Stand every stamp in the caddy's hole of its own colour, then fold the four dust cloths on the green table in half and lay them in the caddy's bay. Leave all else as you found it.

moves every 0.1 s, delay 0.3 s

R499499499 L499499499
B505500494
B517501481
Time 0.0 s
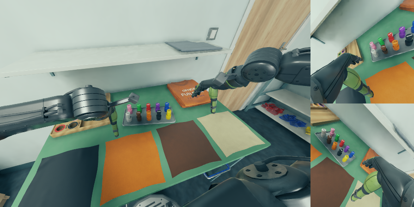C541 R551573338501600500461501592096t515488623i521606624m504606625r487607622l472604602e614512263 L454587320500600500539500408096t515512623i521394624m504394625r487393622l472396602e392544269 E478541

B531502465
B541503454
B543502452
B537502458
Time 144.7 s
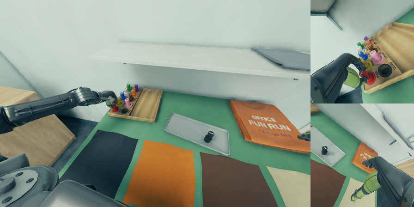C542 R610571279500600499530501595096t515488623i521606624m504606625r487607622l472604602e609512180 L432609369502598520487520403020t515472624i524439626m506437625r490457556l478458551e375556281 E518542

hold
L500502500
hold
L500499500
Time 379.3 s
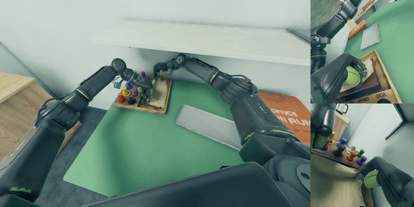C550 R498610398477597513416474547000t523542623i525555627m504535618r490543556l478542551e575567321 L486609354516599499402516507000t520458621i524444624m505459622r490457556l478458551e419572295 E488550

hold
hold
hold
R499499499499500498500 L499499499501500500500
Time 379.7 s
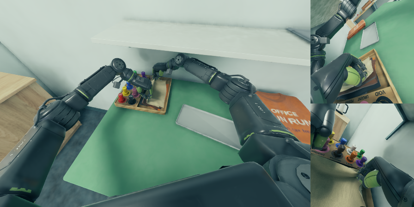C550 R498610398477597513416474547000t523542623i525555627m504535618r490543556l478542551e574567321 L486610354516599498401516507000t520458621i524444624m505459622r490457556l478458551e419572295 E488550

R498499499498499497500
R497499499497499495500
R497500499496499493500 L499500498
R497499500495499491500 L499500498500500499500
R496500499495498490500 L499500498
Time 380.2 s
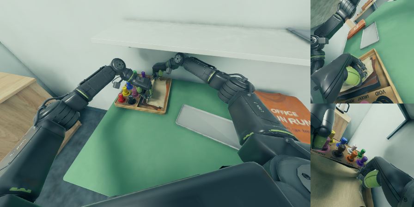C550 R497610398480597511415477547000t523542623i525555627m504535618r490543556l478542551e573566321 L485610354515599499401515507000t520458621i524444624m505459622r490457556l478458551e418572295 E488550

R496500499495498489500 L499500498
R497501500495498489500 L499501498
R497500500495499491500 L499501498500500499500
R497500499496499492500
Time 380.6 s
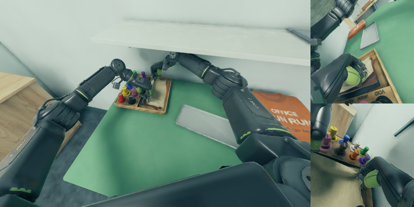C550 R497611398496600502411495546000t523542623i525555627m504535618r490543556l478542551e563561324 L485610354516599499402516507000t520458621i524444624m505459622r490457556l478458551e418572294 E488550

R498499499497499494500 L499499499
R499499498498499496500
L500499498
R499498498500500499500 L500499498
